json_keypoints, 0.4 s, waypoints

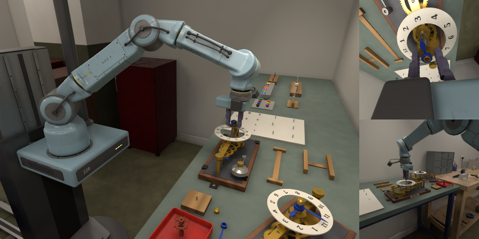R 660 195 129, 1 -1 -100, -99 14 -1, 28. Base. Camera 781 -530 461, -39 83 -41, 91 42 0
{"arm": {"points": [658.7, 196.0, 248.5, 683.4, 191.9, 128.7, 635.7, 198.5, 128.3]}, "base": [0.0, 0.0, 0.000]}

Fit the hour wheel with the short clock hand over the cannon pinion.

{"arm": {"points": [658.7, 196.4, 237.8, 669.5, 194.3, 117.9, 649.7, 197.0, 117.7]}}
